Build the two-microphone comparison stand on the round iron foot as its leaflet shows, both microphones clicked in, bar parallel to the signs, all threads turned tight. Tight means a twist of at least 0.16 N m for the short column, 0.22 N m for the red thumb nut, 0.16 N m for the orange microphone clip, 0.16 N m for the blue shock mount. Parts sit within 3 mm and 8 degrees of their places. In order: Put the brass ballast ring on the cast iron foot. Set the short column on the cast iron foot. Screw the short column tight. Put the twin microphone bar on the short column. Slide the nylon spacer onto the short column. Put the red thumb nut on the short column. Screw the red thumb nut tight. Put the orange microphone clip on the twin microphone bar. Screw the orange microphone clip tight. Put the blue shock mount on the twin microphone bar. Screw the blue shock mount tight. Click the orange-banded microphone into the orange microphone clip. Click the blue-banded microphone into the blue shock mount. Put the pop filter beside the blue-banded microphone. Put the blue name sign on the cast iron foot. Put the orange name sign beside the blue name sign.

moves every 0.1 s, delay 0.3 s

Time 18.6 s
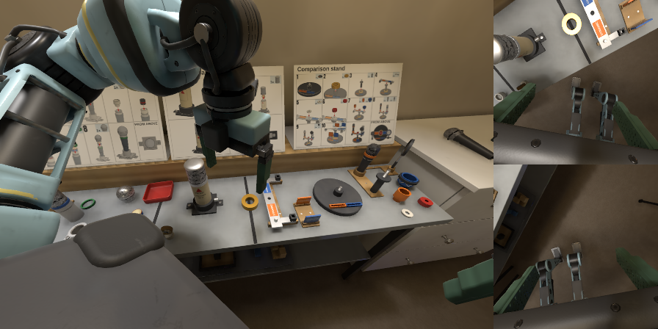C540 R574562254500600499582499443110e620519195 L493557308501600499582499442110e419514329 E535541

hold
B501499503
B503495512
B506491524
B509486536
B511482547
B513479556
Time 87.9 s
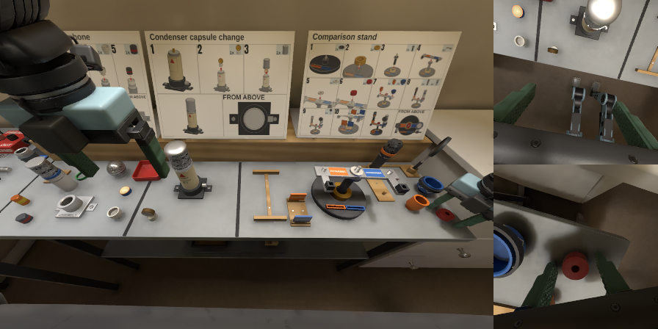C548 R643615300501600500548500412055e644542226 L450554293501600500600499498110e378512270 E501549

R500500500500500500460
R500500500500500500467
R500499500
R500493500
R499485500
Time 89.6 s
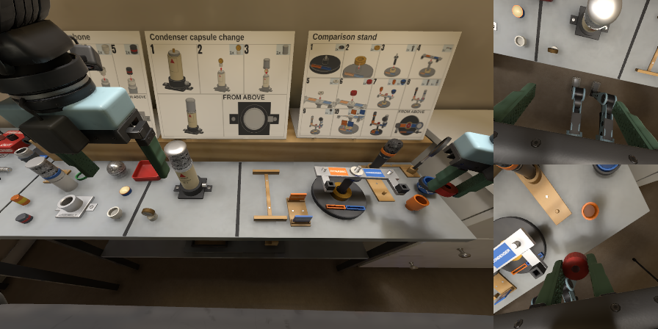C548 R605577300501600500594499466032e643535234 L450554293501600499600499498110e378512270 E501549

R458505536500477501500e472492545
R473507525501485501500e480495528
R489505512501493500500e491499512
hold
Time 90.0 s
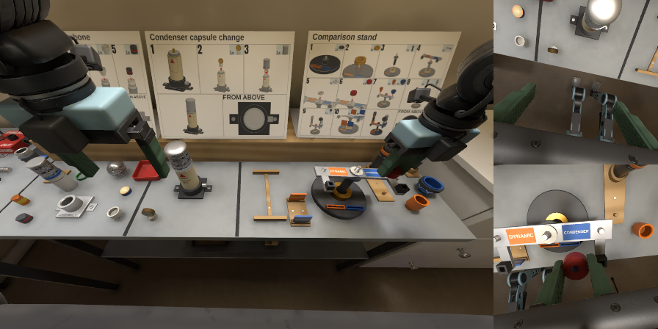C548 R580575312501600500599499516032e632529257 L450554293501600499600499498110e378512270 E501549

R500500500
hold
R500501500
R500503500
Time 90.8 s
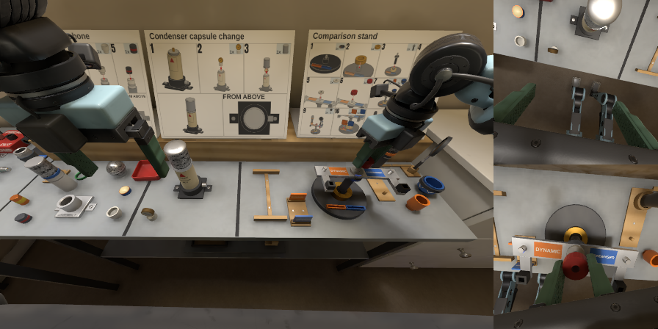C548 R572577318501600501596499529032e627528265 L450553293501600500600499498110e378512270 E501549

R500509500
R500506500
hold
hold
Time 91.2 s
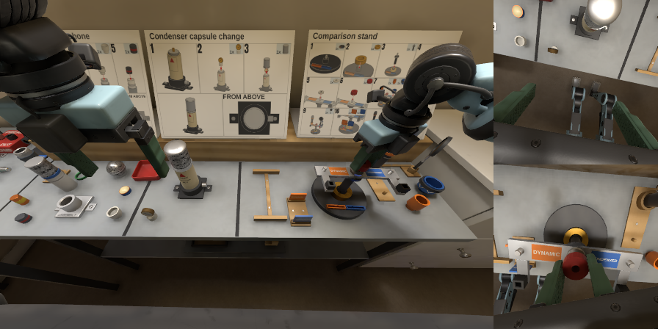C548 R572580318501600501596499529032e627529265 L451553293501600500600499498110e378512270 E501549

R500503500500523500500
R500503500500546500500
R500503500500554501500e499496500
R500503501500556501500
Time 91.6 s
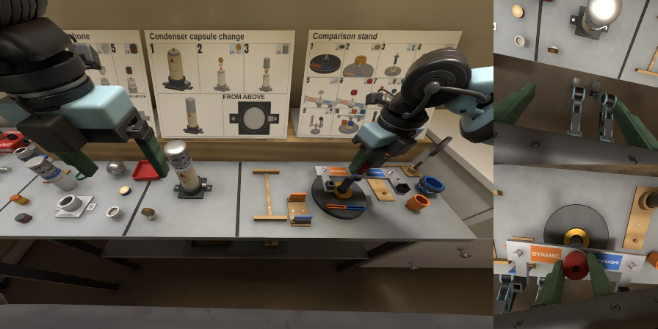C548 R572581319500600501597500525032e627530265 L451554293501600500600499498110e378512270 E501549

R500503501499556501500
R500503501500555501500
R500503501500555501500e500497499
R500503501500555502500
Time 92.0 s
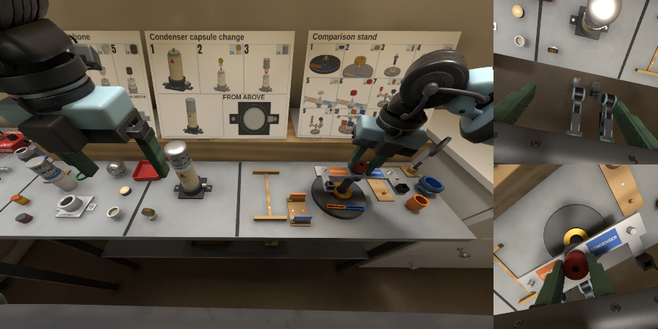C548 R572582319501600501584500446032e627529266 L451554293501600500600499498110e378512270 E501549

R500503501500556502500
R500503501501556502500
R500503501501555501500e501499499
R500503501501555501500
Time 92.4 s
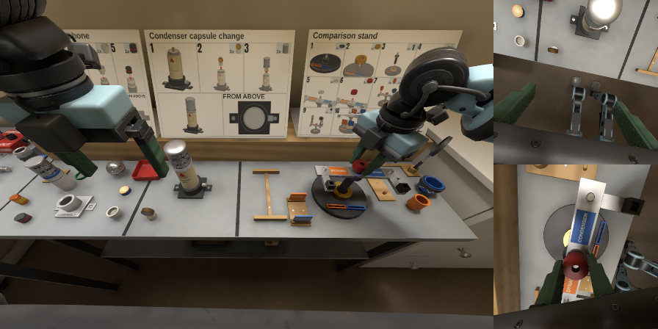C548 R572581319501600500517500402032e627527265 L450553293501600500600499498110e378511270 E501549

R500503501501555501500e501497498
R500503501501556501500
R500503501501556501500
R500503501501556501500e501497498
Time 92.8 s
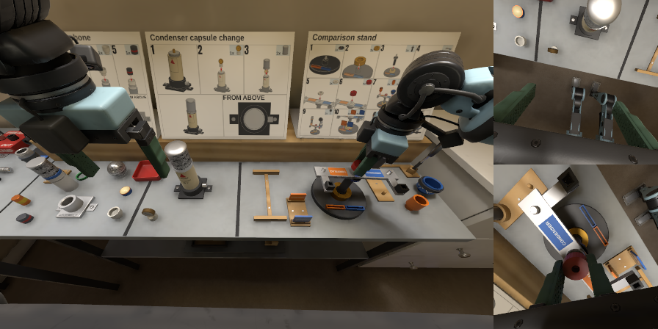C548 R572582319501600500439501421032e626527266 L451554293501600500600499498110e378512270 E501549

R500503501501556501500
R500503501501556501500
R500503501500555501500
R500503501500556501500e501496498
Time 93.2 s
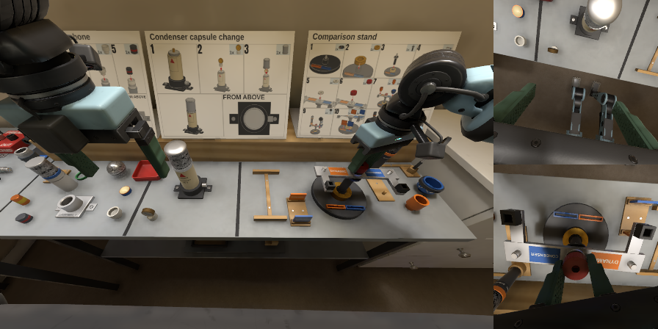C548 R572582319501600500400501493032e626526265 L450554293501600500600499498110e378512270 E501549

R500503501501556501500
R500503501501555501500
R500503501501556502500
R500503501501555502500e501496497
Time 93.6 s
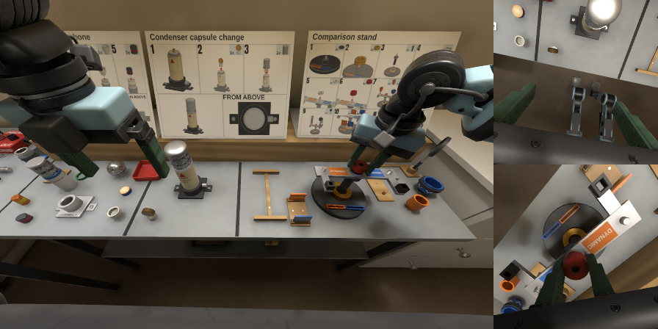C548 R572582319501600500428501569032e626525265 L451554293501600500600499498110e378512270 E501549

R500503501501555501500
R500503501501551501500
R500503501501533501500
hold
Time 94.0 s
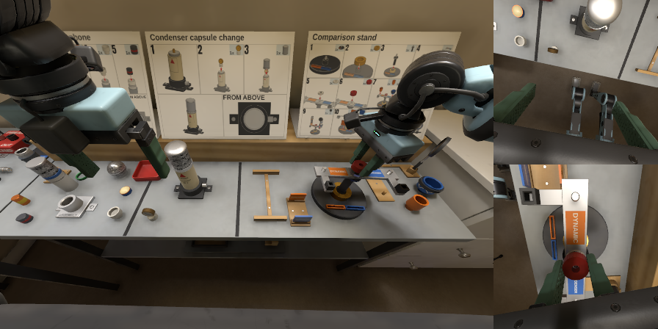C548 R572582319501600500493500600032e626523265 L450554293501600500600499498110e378512270 E501549

hold
hold
R500503501501501501513
hold
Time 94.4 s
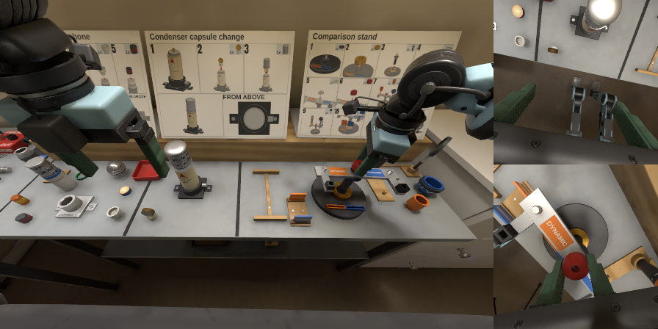C548 R572582319501600500540500591032e626523265 L450554293501600500600499498110e378512270 E501549

hold
R500500500
R500499500501486500500
R500499500501463500500
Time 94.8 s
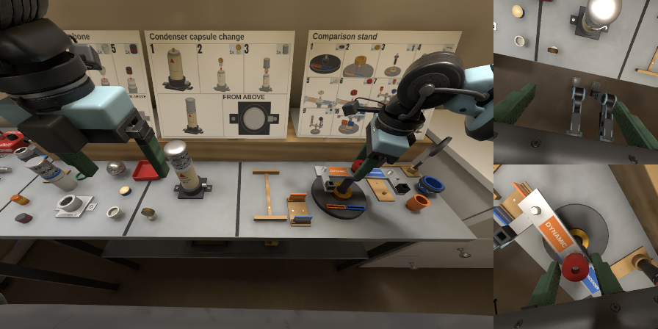C548 R572583319501600500541500591045e626523265 L450554293501600499600499498110e378512269 E501549

R500500500500448499500e500502501
R500500500500443499500
R500499501500442500500e500500500
R500500500500442499500
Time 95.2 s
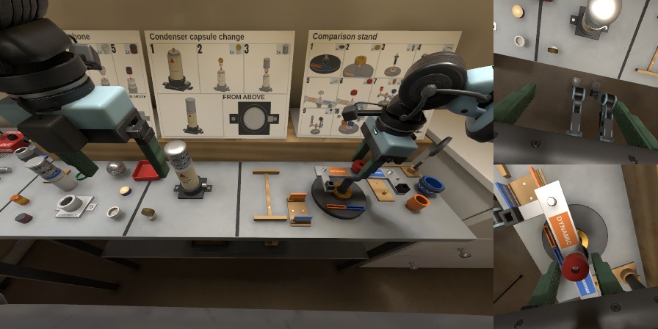C548 R572583319501600501494500600045e626524265 L451554293501600500600499498110e378512270 E501549

R500500500501442499500
R500500500501442500500
R500500500500442500500e500500500
R500500500500443499500
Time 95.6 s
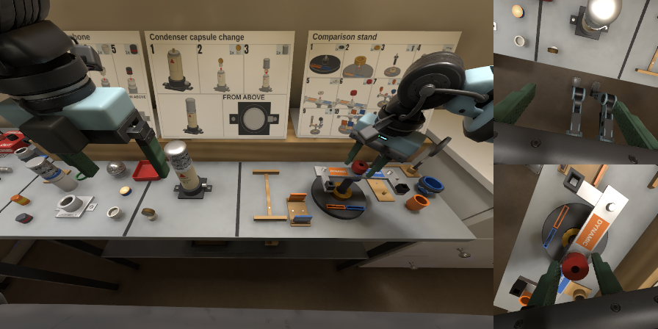C548 R572582319501600500426500567045e626525265 L450554293501600499600499498110e378512270 E501549

R499499500501443499500
R500500500500442499500
R500500500500441499500e500503501
R500500500500442500500
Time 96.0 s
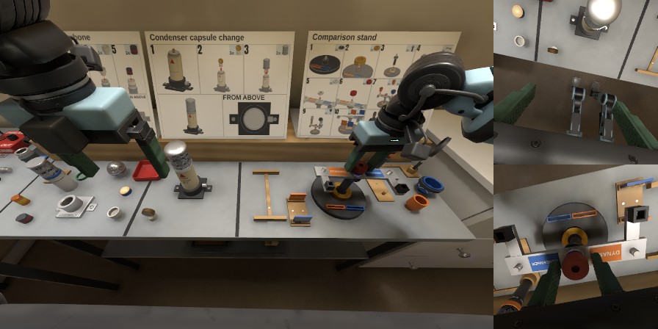C548 R572582319500600501403501475045e627527265 L451554293501600500600499498110e378512270 E501549

R500499500500443500500e501501499
R500500500500442499500
R500500500501441499500
R500500500500441500500e501501499
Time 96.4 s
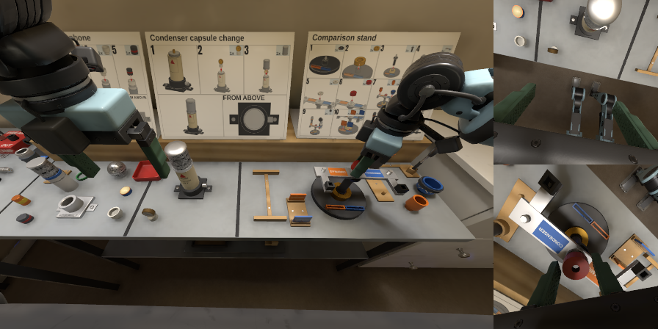C548 R572582319500600500458500409045e627528265 L450554293501600499600499498110e378512270 E501549

R500500500500442500500
R500500500501443499500
R500500500501442499500e500501500
R500500500500441499500
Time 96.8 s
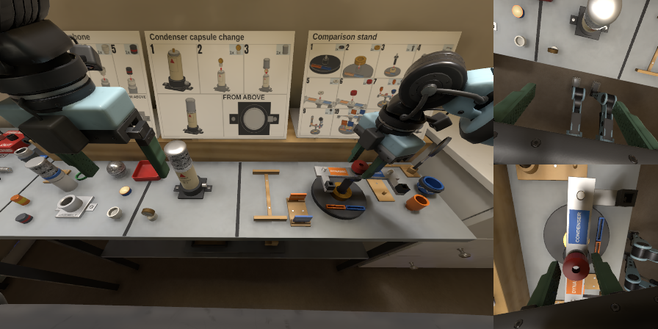C548 R572582319500600500534500406045e627528265 L450554293501600499600499498110e378512270 E501549

R500499500500442499500
R500500500500443499500e500500500
R500500500500442499500
R500500500500442499500
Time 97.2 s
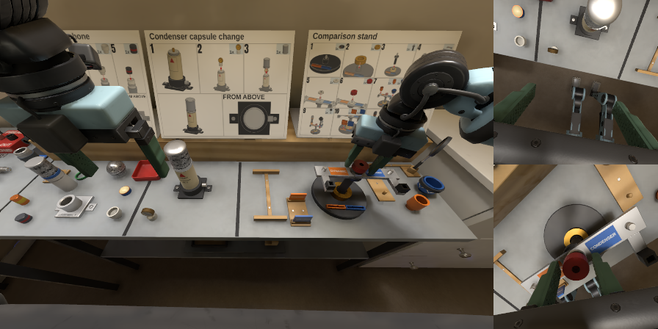C548 R572582319500600501594500467045e627529265 L450554293501600500600499498110e378512270 E501549

R500500500500455500460
R500500500500479500460
R500500500500495500460
R500500500500500500467
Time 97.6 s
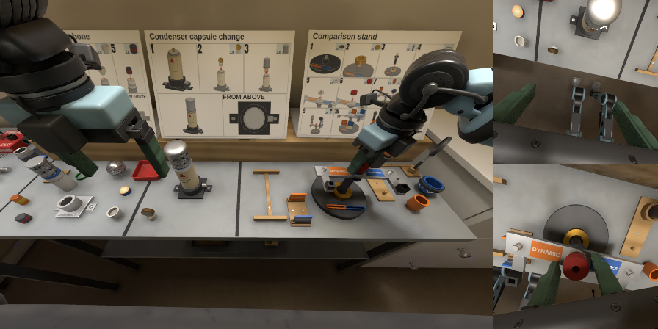C548 R572582319500600501583499555044e627531265 L450554293501600500600499498110e378512270 E501549

hold
R500500500500500500500
R500500500500513500500
R500500500500537500500e500495499
R500500500500553501500
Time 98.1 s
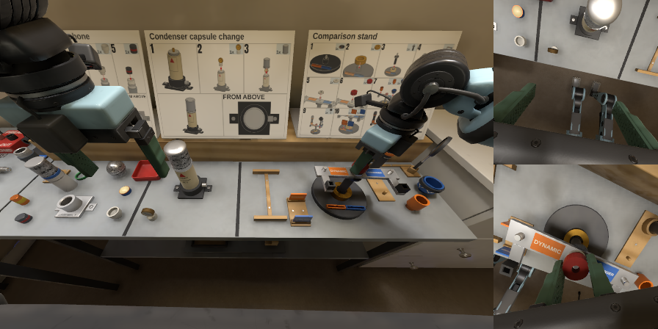C548 R572581319500600501581499558032e627531265 L450554293501600500600499498110e378512270 E501549

R500500500500558501500
R500500500499558501500e500499500
R500500500500558501500
R499500500500558502500e500497499
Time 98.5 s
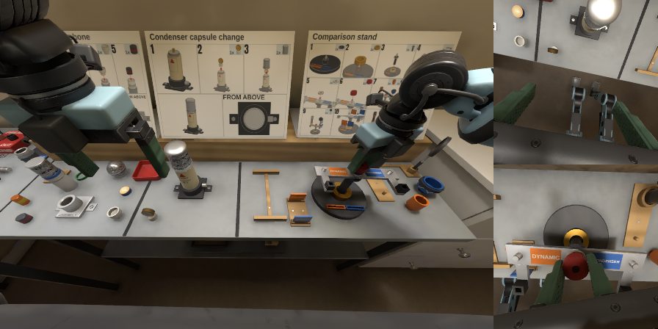C548 R572582319501600501599499514032e627530265 L451554293501600500600499498110e378512270 E501549

R499500500500558502500
R499500500500558502500
R499500500501558502500e501498498
R499500500501558502500
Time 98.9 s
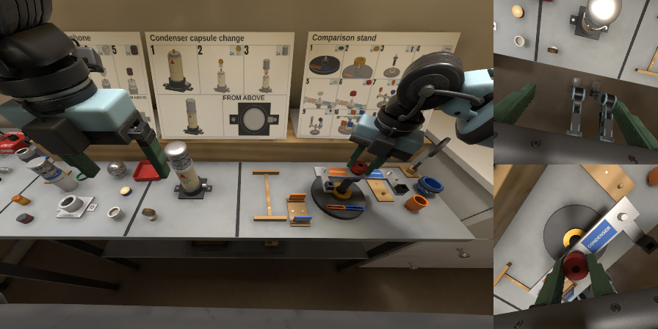C548 R572582319502600500566499425032e627529266 L450554293501600499600499498110e378512270 E501549

R499500501501558502500e501497498
R499500501501559502500
R499500501501559501500
R499500501501558501500e501497498
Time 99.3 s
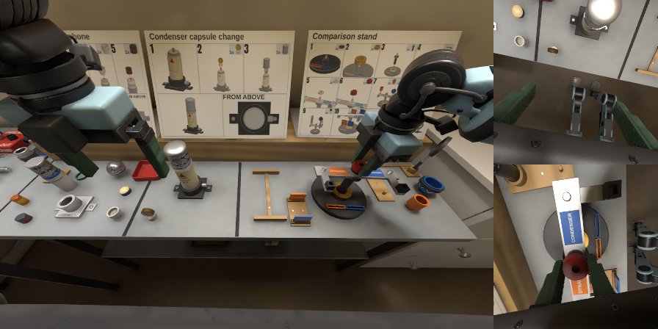C548 R572582319502600500494500400032e626528266 L450554293501600499600499498110e378512270 E501549

R499500501501558501500
R499500501501557501500
R500500501501559501500e501498498
R500500501501558501500
